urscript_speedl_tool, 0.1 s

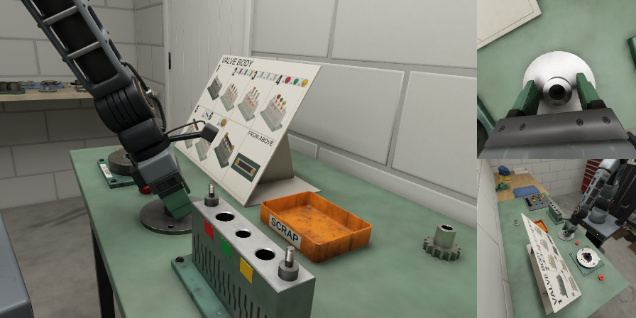R -91 266 538, 42 90 11, 25 0 -97, 64. Camera 297, 1 33 95, 100 -4 0

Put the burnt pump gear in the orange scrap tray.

speedl(in_tool([0.011, 0.000, -0.094, 0.00, 0.00, 0.00]), a=5)
rq_move(80)
